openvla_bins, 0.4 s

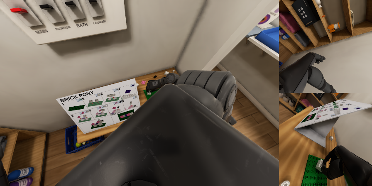R 82 -13 750, -12 33 93, -99 -3 -12, 2, tips 14 34 123, 16 58 124, 7 44 71, -10 41 63, -21 40 57. L -635 75 309, -52 -81 27, 81 -57 -15, 96, tips 15 12 123, 21 -106 124, 4 -106 125, -13 -107 122, -28 -104 102. Base. Head -44 62. Camera 1438, 0 -47 -88

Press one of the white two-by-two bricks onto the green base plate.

127 124 122 128 128 128 0 128 128 128 128 128 128 128 128 128 128 128 128 128 128 128 128 128 128 128 128 128 255 128 128 128 128 128 128 128 128 128 128 128 128 128 128 128 128 128 128 128 128
